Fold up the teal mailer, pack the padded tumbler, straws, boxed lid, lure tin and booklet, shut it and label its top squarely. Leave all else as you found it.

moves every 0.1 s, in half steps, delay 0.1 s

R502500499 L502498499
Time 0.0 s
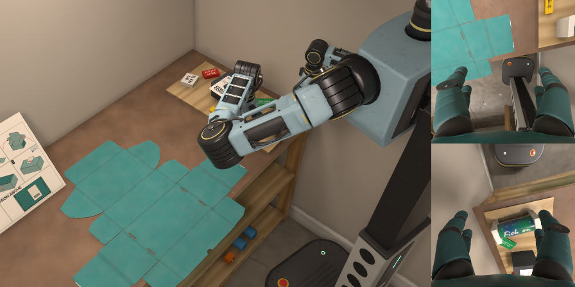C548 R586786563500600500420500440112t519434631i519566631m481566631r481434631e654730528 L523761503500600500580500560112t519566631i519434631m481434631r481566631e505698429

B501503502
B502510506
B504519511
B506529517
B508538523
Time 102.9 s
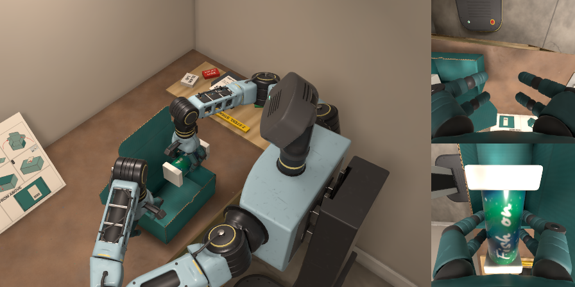C548 R477785487501600501419500559051t519467631i519534631m481533631r481466631e540743528 L452764416500600500443500418041t519529613i519471613m481472613r481528612e448731343

R443524438
hold
hold
hold
hold
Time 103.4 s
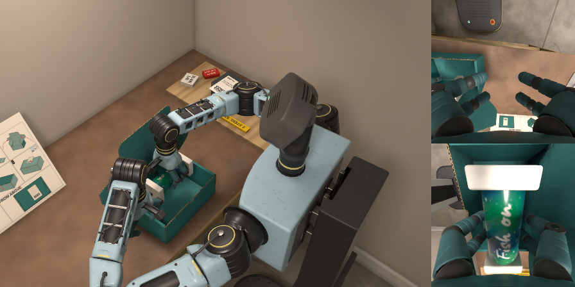C548 R466789475500600500420500560051t519467631i519534631m481533631r481466631e528743518 L452764415500600500443500418041t519529613i519471613m481472613r481528612e448731343

hold
hold
hold
R503498503
R504500505
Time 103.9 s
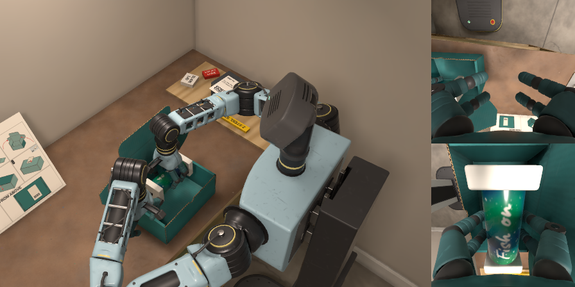C548 R466789475500600500420500560051t519467631i519534631m481533631r481466631e528744518 L452764416500600500443500418041t519529613i519471613m481472613r481528612e448731343

hold
hold
hold
hold
R505528503
R506560505
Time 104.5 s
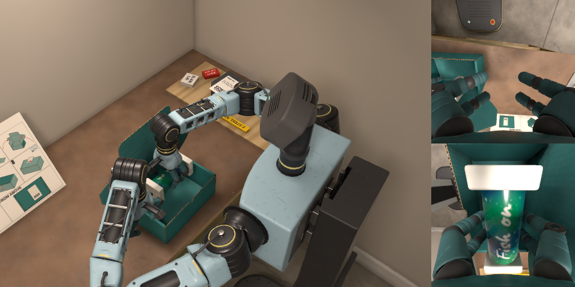C548 R466789475500600500420500560051t519467631i519534631m481533631r481466631e528744519 L452764416500600500443500418041t519529613i519471613m481472613r481528612e448731343

R506592505500498500500
R503608503
R503612501
R504610501
R504590501
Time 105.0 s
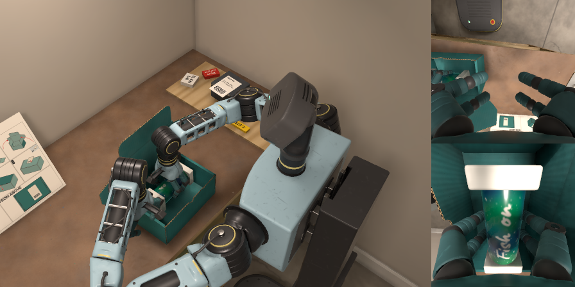C548 R466807476500600500419500559051t519467631i519534631m481533631r481466631e531752517 L452764416500600500443500418041t519529613i519471613m481472613r481528612e448731343

R504568501
R504538501
R504520501t500517496i500472492m500474493r500526493
Rt500506500i500490499m500491499r500509499
Rt500499500i500501500m500501500r500499500
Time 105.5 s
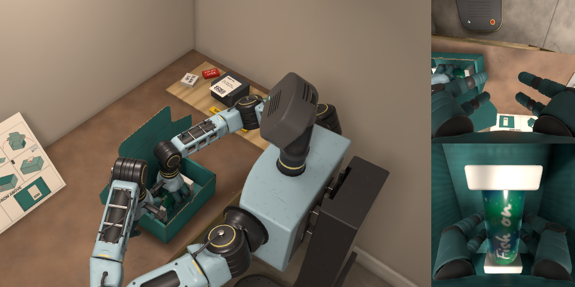C548 R466818476500600500419500559051t519467631i519534631m481533631r481466631e532756515 L452764416500600500443500418041t519529613i519471613m481472613r481528612e448731343

Rt500497500i500503500m500503500r500497500
Rt500495500i500505500m500505500r500495500
Rt500495500i500505500m500505500r500495500
Ri500503500r500497500
R502498499t500499500i500501500m500501500
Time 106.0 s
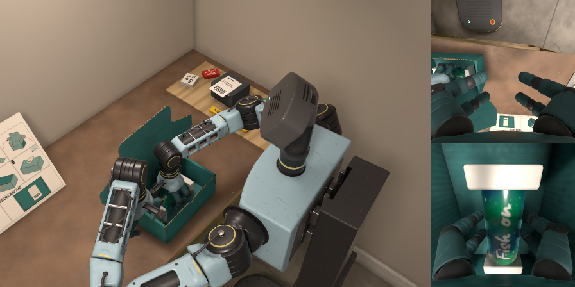C548 R466818476500600500419500559062t519461631i519539631m481539631r481461631e532756515 L452764416500600500443500418041t519529613i519471613m481472613r481528612e448731343

R500498500503500501500
R495498504510500512500e500490506
R492496509518500524500
R487496512523500533500
R488496514527500538500
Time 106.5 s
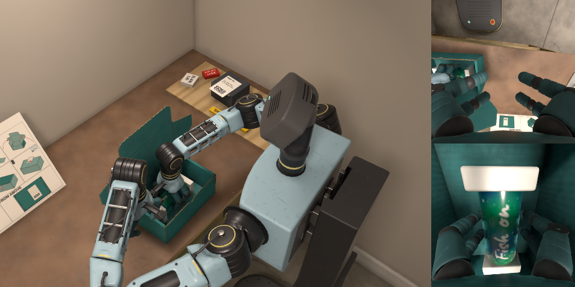C548 R465818477493600506420491559063t519460631i519540631m481540631r481460631e532755516 L452764416500600500443500418041t519529613i519471613m481472613r481528612e448731343

R485496513527500540500
R483496514529500539500
R483496514529500539500
R485496511527500538500
R490496507519500527500
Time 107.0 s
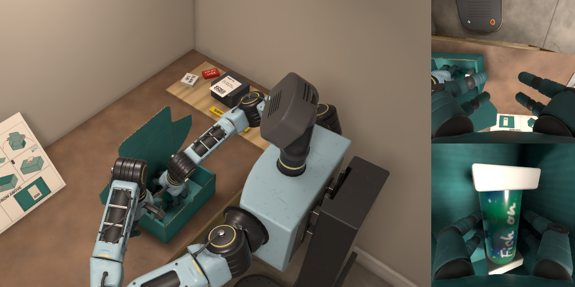C548 R461818480469592524426461554063t519460631i519540631m481539631r481460631e534755518 L452764416500600500443500418041t519529613i519471613m481472613r481528612e448731343

R495498504512500517500
R499498503
hold
Rm500501500
hold
R504496501
R513478494r500501500
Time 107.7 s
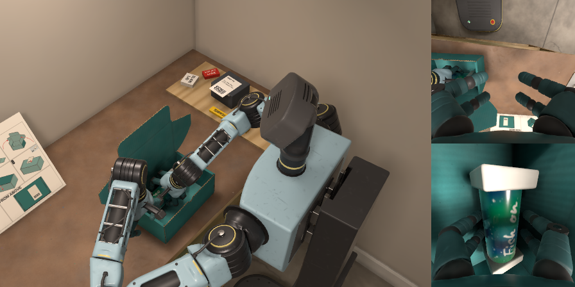C548 R459817481460587530430450551063t519460631i519539631m481539631r481460631e534756518 L452764416500600500443500418041t519529613i519471613m481472613r481528612e448731343

R524454484497500497500e499480511
R534424476494500494500e496470514
R540402473489500487500
R536390476484500478500
R530384482477500467500
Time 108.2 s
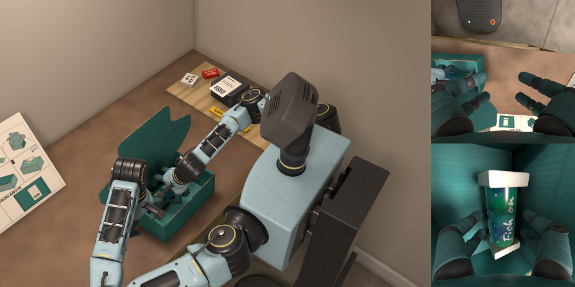C548 R463808478462588528429453553063t519461631i519539631m481540631r481461631e534752520 L452764416500600500443500418041t519529613i519471613m481472613r481528612e448731343

R532388494475496462500
R538396509475488460500
R556422537481474466500
R574452562488464475500t500501500i500499500m500499500r500501500e566472557
R589476583495454483500t500505500i500493500m500493500r500507500
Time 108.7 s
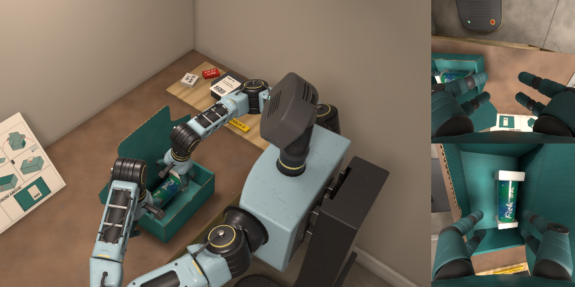C548 R470788477481597513419477554063t519461631i519539631m481540631r481461631e534745524 L452764416500600500443500418041t519529613i519471613m481472613r481528612e448731343

R597490593498450488500t500501500i500499500m500499500r500501500
R598496597501448489500m500499500
R596498597501448491500t500499500i500502500r500498500
R594498598501448491500i500501500
R591500601501448491500t500501500i500499500m500499500r500501500
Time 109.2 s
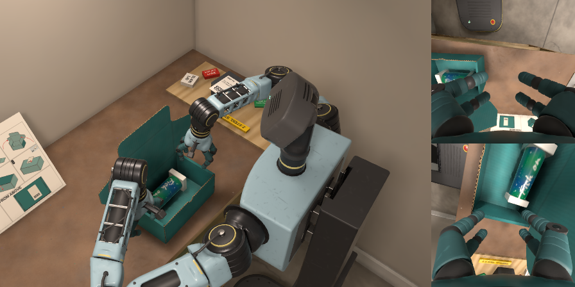C548 R487785494487599506404486526059t519462631i519538631m481537631r481463631e556741536 L452764416500600500443500418041t519529613i519471613m481472613r481528612e448731343

R586500605501448491500t500504500i500493500m500493500r500507500
R580500607501446491500t500501500i500499500m500499500r500501500
R573500611501448491500t500505499i500493499m500493499r500507499
R565500613501448491500t500500501i500501500m500502500r500499500
R557498618501448491500t500500501
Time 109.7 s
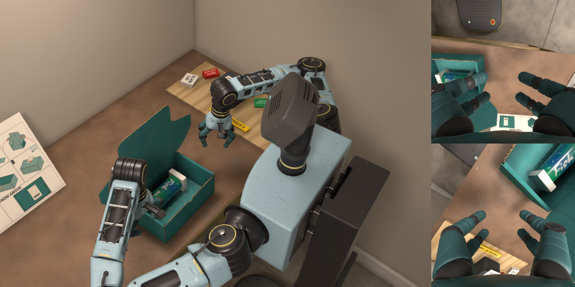C548 R503785514490599503401490491053t519465631i519534631m481534631r481466631e580736540 L452764416500600500443500418041t519529613i519471613m481472613r481528612e448731343

R551498620502448493500t500501500i500501500m500501500r500499500
R544498625502448493500i500499500r500501500
R541498628502448493500t500501500i500499500r500501500
R539498628502448493500t500504499i500493499m500493499r500507499
R537500629502448493500t500501500i500499500m500499500r500501500
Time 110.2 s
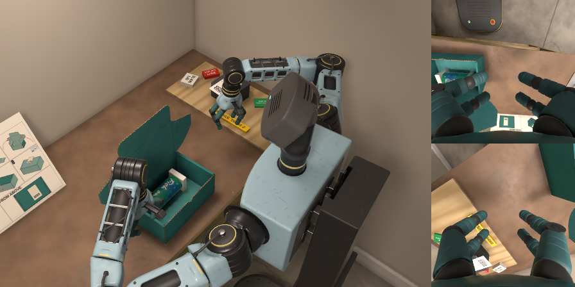C548 R513785538494600500410495457050t519467631i519534631m481534631r481467631e593732538 L452764416500600500443500418041t519529613i519471613m481472613r481528612e448731343

R537504629502448493500t500504499i500494499m500494499r500506499
R536514625502448493500t500500501i500499500m500499500r500501500
R530544608503456495500i500501500m500501500r500499500e483502505
R525578584503464495500m500502501r500498501e480510504
R515608554e480522502
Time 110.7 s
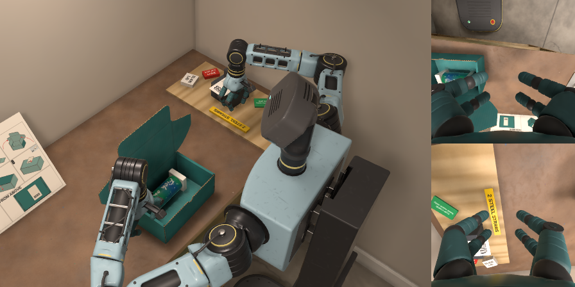C548 R519787562499600498429498430044t519469631i519529631m481530631r481471630e593732538 L452764416500600500443500418041t519529613i519471613m481472613r481528612e448731343

R508620527504488499500
R504596507
hold
hold
hold
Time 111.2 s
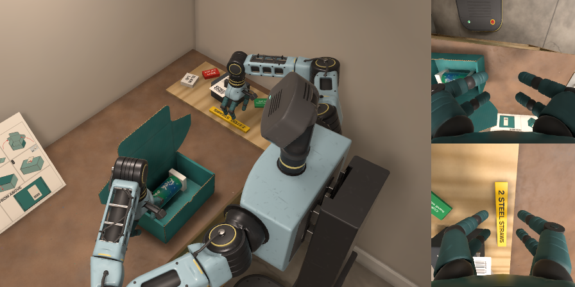C548 R521806569500600499436499423046t519469632i519531631m481531631r481469631e590736539 L452764416500600500443500418041t519529613i519471613m481472613r481528612e448731343

hold
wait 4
R501498496
hold
hold
hold
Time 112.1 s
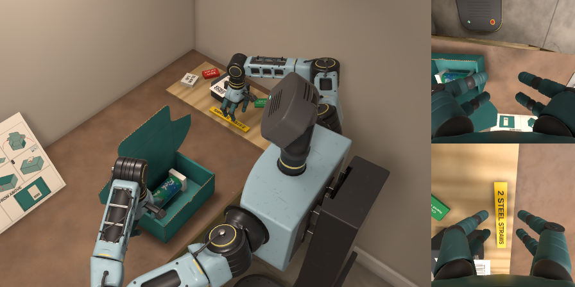C548 R521807569500600500436500423046t519469632i519531631m481531631r481469631e590736538 L452764416500600500443500418041t519529613i519471613m481472613r481528612e448731343

R503522501
R506544505
R506560505
R504560505
R503556501
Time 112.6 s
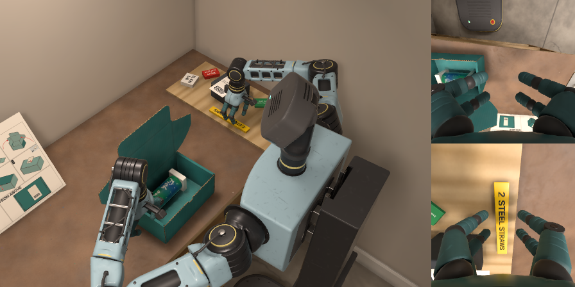C548 R522813570500600499436500423046t519469632i519531631m481531631r481469631e589737538 L452764416500600500443500418041t519529613i519471613m481472613r481528612e448731343

R502550499
R501536497
R501520497
hold
Rt500507500i500495501m500494500r500506500
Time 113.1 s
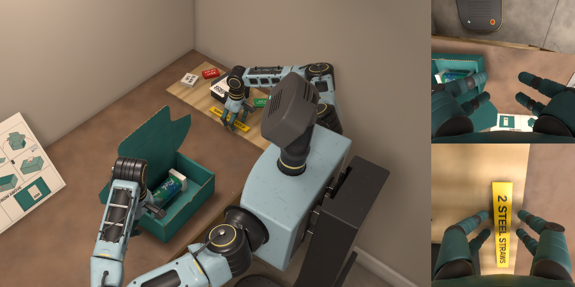C548 R522821570500600500436500423046t519469631i519531631m481531631r481469631e587741538 L452764416500600500443500418041t519529613i519471613m481472613r481528612e448731343

Rt500513500i500489501m500488500r500512500
Ri500488501m500487500r500512500
Rt500514500i500487500m500487500r500513500
Rt500506498i500493498m500493498r500507498
Rt500511496i500485494m500485494r500516494
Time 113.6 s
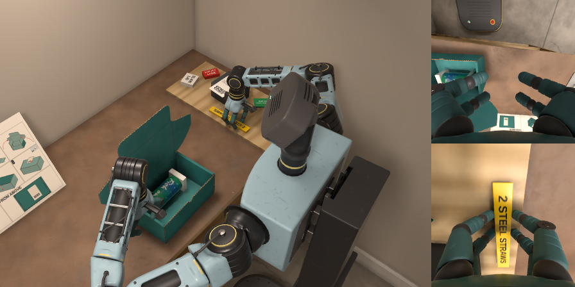C548 R522821570500600500436500423025t519479632i519520632m481520632r481479632e587741538 L452764416500600500443500418041t519529613i519471613m481472613r481528612e448731343

Rt500516492i500477488m500476488r500525488
Rt500517493i500475488m500475488r500526488
hold
hold
Rt500515494
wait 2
R501476497
R501450497
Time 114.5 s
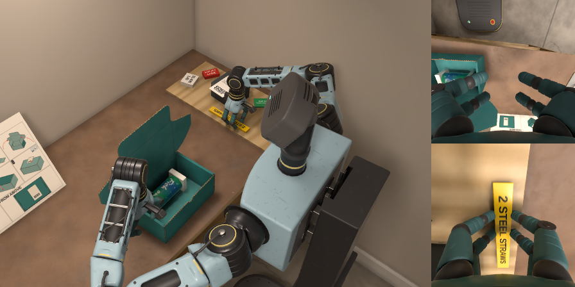C548 R522821570500600500436500423021t519481630i519519631m481519631r481481631e587741538 L452764416500600500443500418041t519529613i519471613m481472613r481528612e448731343

R502414499
R502388499
R502372499
R499366496500502500500
R496370480500508500500
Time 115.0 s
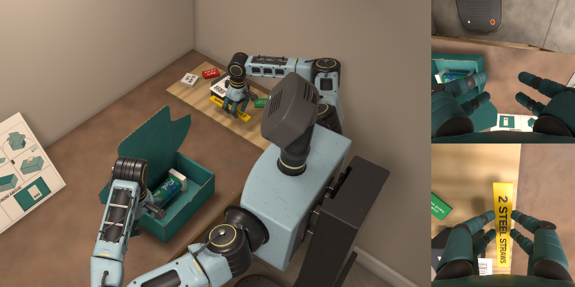C548 R522804570499600500436500423021t519481630i519519631m481519631r481481631e591736538 L452764416500600500443500418041t519529613i519471613m481472613r481528612e448731343

R489382459499514503500
R478414423499526504500
R469448395498536507500
R463476371498544507500e504490501
R460490362496548508500
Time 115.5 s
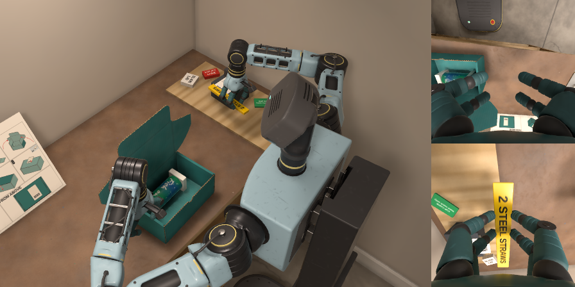C548 R518786559497600501426498433021t519481630i519519631m481519631r481481631e594731538 L452764416500600500443500418041t519529613i519471613m481472613r481528612e448731343

R458496356497550509500
R458498356497552509500
R460500353497552509500
R460500353497550509500
R458500356497550511500
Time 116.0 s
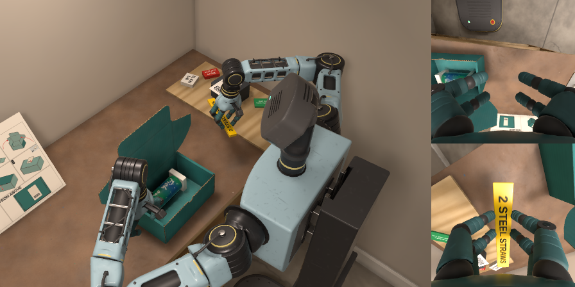C548 R510785532492600502408493461021t519481630i519519631m481519631r481481631e592732539 L452764416500600500443500418041t519529613i519471613m481472613r481528612e448731343

R458498356497550511500
R455498359497550511500
R450498363497550511500
R442500371497550511500
R433500381497550511500
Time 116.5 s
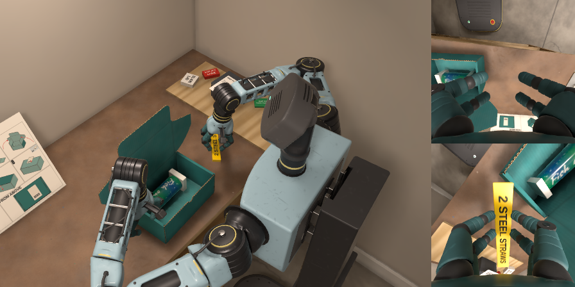C548 R501785505486599505401487493021t519481630i519519631m481519631r481481631e577737540 L452764416500600500443500418041t519529613i519471613m481472613r481528612e448731343

R419498391497550511500e363528470
R410498401497550511500e361522458
R397498413497550511500
R387498423497550511500
R378498432497550511500
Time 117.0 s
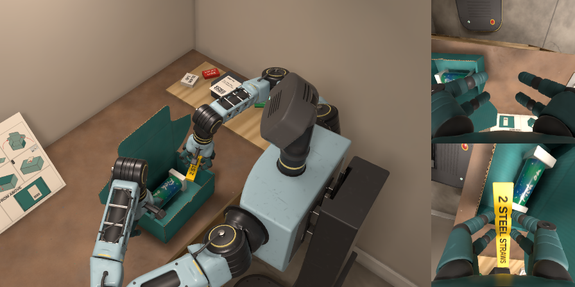C548 R484785485483598509405481526021t519481630i519519631m481519631r481481631e551742534 L452764416500600500443500418041t519529613i519471613m481472613r481528612e448731343

R373500438500548513500
R377512445500546513500
R393524452499540511500
R425524467499528509500
hold
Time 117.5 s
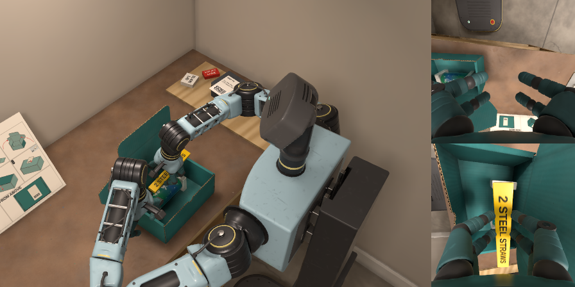C548 R461787474481597514419476554021t519481630i519519631m481519631r481481631e529744519 L452764416500600500443500418041t519529613i519471613m481472613r481528612e448731343

hold
hold
hold
hold
Ri500476490r500526488
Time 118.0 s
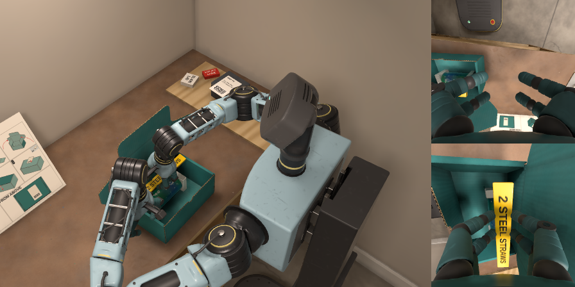C548 R457789473479597515422474557021t519481630i519519631m481519631r481481631e525745515 L452764416500600500443500418041t519529613i519471613m481472613r481528612e448731343

R503500501
R503500503
R504500505
hold
hold
hold
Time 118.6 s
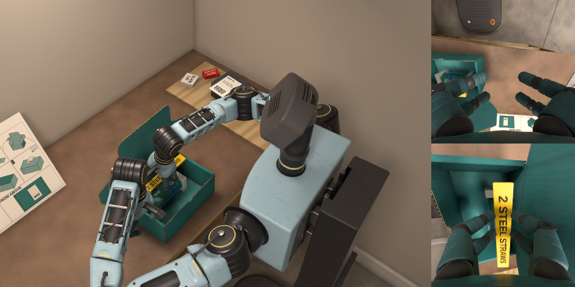C548 R457789473479597515422474557021t519481630i519519631m481519631r481481631e526745515 L452764416500600500443500418041t519529613i519471613m481472613r481528612e448731343

R501526502
R497554503
R497578505e506524494
R499584503
R503572501
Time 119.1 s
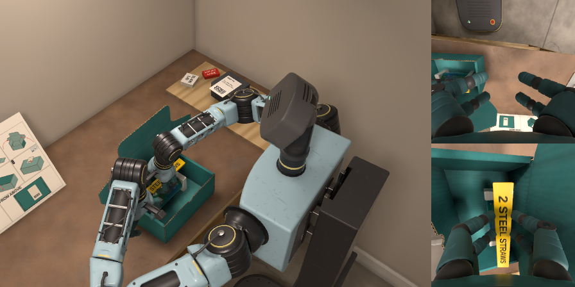C548 R456797473480597515422475557021t519481630i519519631m481519631r481481631e526748515 L452764416500600500443500418041t519529613i519471613m481472613r481528612e448731343

R504556501
R504534501
Rt500511497i500482493m500481492r500520492
Rt500504499i500494498m500493498r500507498
Rt500499500i500501500m500501500r500499500
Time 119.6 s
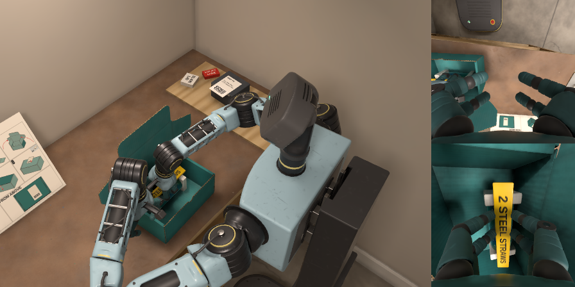C548 R456806474479597515422474557022t519481631i519519631m481519631r481481631e527751514 L452764416500600500443500418041t519529613i519471613m481472613r481528612e448731343

Rt500497500i500503500m500503500r500497500
Rt500495500i500505500m500505500r500495500
Rt500494500i500506500m500506500r500494500
Ri500504500
Rt500498500
